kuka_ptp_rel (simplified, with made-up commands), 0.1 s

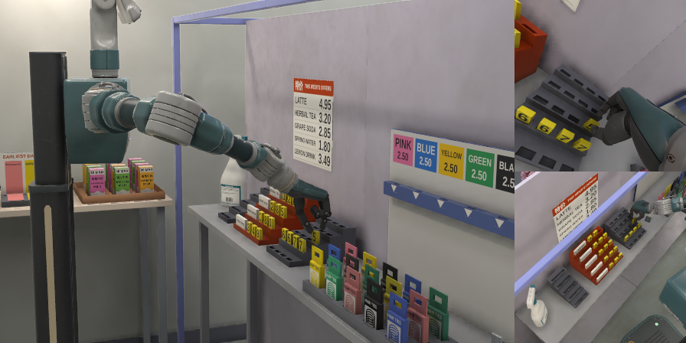R joints 94 64 -117 110 34 -35 68, 577 -219 93, 20 5 -98, 96 21 20, 9, tips 15 30 124, 15 64 126, 7 44 74, -10 40 66, -21 39 60. Torso joints 622. Base. Camera 218 -1996 519, 12 98 -16, 99 -12 0

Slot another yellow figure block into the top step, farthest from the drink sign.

PTP_REL {A1 -0.43, A2 -0.09, A3 0.14, A4 -0.12, A5 -0.53, A6 0.05, A7 0.37}
GRIP(0.8)
SET_index({index_x 1.0, index_y -1.0, index_z 0.1})
